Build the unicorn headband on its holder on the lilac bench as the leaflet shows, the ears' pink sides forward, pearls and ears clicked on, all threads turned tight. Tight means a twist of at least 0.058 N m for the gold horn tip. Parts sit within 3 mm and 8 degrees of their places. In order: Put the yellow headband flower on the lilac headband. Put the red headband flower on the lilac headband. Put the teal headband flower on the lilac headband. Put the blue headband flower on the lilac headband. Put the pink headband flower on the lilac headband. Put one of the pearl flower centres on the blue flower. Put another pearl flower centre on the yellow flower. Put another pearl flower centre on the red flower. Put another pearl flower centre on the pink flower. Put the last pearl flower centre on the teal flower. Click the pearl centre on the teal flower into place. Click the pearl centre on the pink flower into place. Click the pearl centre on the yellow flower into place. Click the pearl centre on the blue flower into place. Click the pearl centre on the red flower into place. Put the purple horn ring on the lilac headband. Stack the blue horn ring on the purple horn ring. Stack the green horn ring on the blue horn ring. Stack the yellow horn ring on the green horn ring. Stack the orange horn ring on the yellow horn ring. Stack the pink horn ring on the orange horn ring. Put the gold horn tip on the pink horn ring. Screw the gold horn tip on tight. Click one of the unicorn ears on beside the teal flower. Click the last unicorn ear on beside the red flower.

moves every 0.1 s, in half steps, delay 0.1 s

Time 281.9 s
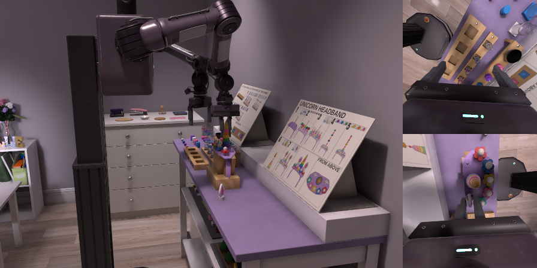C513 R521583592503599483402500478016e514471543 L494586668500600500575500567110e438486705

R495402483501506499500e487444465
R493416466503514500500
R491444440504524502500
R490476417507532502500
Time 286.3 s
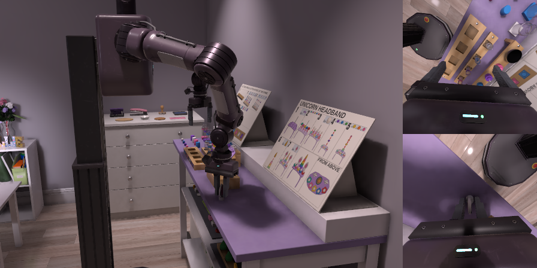C513 R514625537500600500416500555022e505508480 L494586667500600500575500567110e438486705

hold
hold
hold
hold
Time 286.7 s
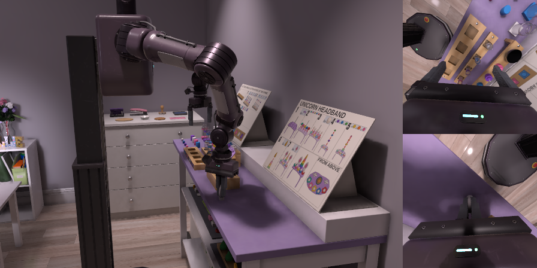C513 R514625537499600500417499555005e505508480 L494586667500600500575500567110e438486705

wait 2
R499480499500498500500
R499460499500492500500
R497458500500476500500
R497464500500458500500e504472496
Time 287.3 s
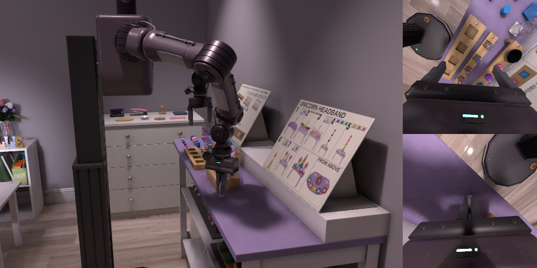C513 R514621537499600500415499553005e504506478 L494586667500600500575500567110e438486705

R499464499500448500500e506470500
R500462500500444500500e504470499
R499462499500442500500
R499462499499442499500
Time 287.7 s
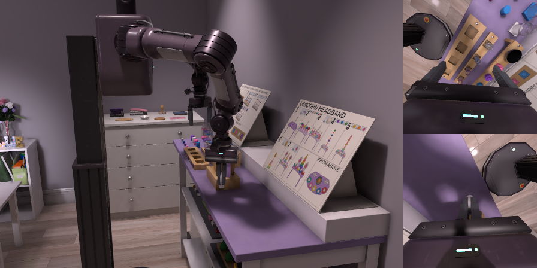C513 R514613537499600500402499518005e505499477 L494586667500600500575500567110e438486705

R499464499500442500500
R499464501500442500500
R500466506500442500500e508474506
R502468511500442500500e508474512
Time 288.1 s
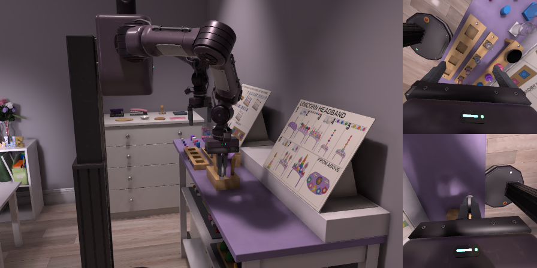C513 R514604537500600500404500473005e504494476 L494586667500600500575500567110e438486705

R505470517500442500500
R506474522500442500500e511496515
R506474524500442500500e509498513
R506476524500442500500
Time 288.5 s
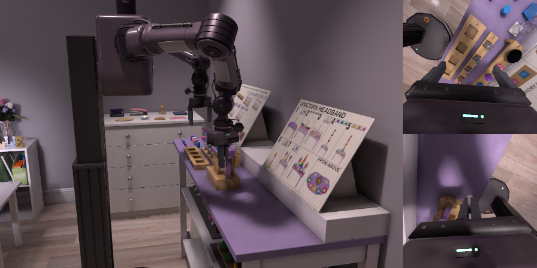C513 R515598541500600500425500434005e506490478 L494586667500600500575500567110e438486705

R507476526500442500500
R507476526500444500500
R507474526501444499500
R507474526501442499500
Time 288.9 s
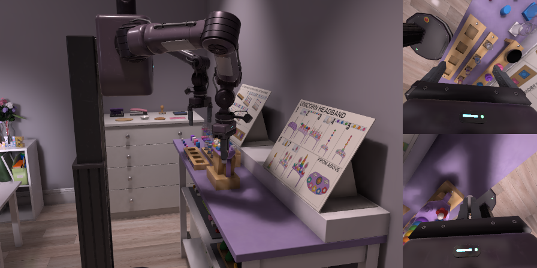C513 R517593547500600500461499408005e509488483 L494586667500600500575500567110e438486705

R507476526500442500500e514476530
R507476526500442500500e514474536
R507474526500442500500
R507474526500442500500
